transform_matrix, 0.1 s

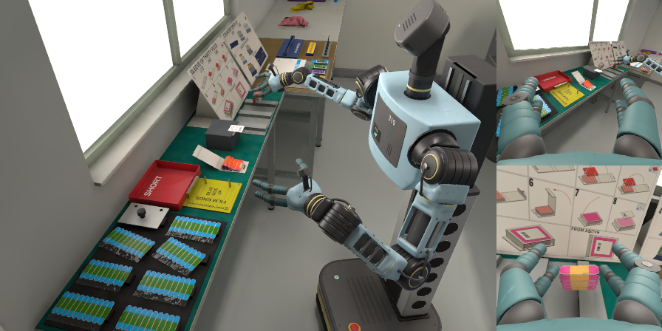R 410 -710 911, 82 -44 -37, -38 -90 21, 92, tips 19 -54 131, 19 54 131, -19 39 132, -19 -39 132. L 451 144 1061, 42 -90 -12, -90 -43 7, 112, tips 19 66 131, 19 -66 131, -19 -66 131, -19 66 131. Base. Camera 592 891 1675, -6 -80 -60, -99 11 -3
right matrix: 0.426 -0.384 0.819 0.410 0.027 -0.899 -0.436 -0.710 0.904 0.208 -0.373 0.911; gripper: 0.092; thumb: 0.019 -0.054 0.131; index: 0.019 0.054 0.131; middle: -0.019 0.039 0.132; ring: -0.019 -0.039 0.132
left matrix: 0.118 -0.902 0.416 0.451 -0.079 -0.426 -0.901 0.144 0.990 0.074 -0.122 1.061; gripper: 0.112; thumb: 0.019 0.066 0.131; index: 0.019 -0.066 0.131; middle: -0.019 -0.066 0.131; ring: -0.019 0.066 0.131
base: 0.000 0.000 0.000

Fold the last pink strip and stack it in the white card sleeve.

right matrix: 0.347 -0.526 0.777 0.420 0.079 -0.809 -0.583 -0.675 0.935 0.263 -0.239 0.928; middle: -0.019 0.034 0.131; ring: -0.019 -0.034 0.132
left matrix: 0.117 -0.902 0.416 0.451 -0.078 -0.426 -0.901 0.144 0.990 0.073 -0.120 1.061
